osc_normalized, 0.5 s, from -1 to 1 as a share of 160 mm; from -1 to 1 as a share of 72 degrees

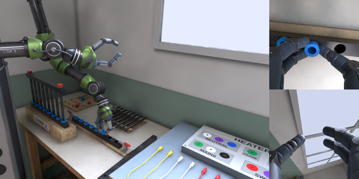R 404 -222 502, 97 0 25, -25 0 97, 30, tips 0 -24 146, 12 23 147, -12 23 147. L 372 -103 53, -5 5 -100, 47 -88 -7, 14, tips 0 15 144, 12 -16 146, -12 -16 146. Base. Camera 191 -1000 619, 34 88 -34, 94 -35 3

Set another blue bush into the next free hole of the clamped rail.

[0.000, 0.000, 0.000, 0.000, 0.000, 0.000, 0.52, 0.000, 0.000, 0.000, 0.000, 0.000, 0.000, 0.000, 0.000, 0.000, 0.000, 0.000, 0.000, 0.000, 0.000, 0.000, 0.69, 0.000, 0.171, 0.075, 0.000, -0.159, 0.063, 0.000, -0.165, 0.065, 0.000, 0.000, 0.000]
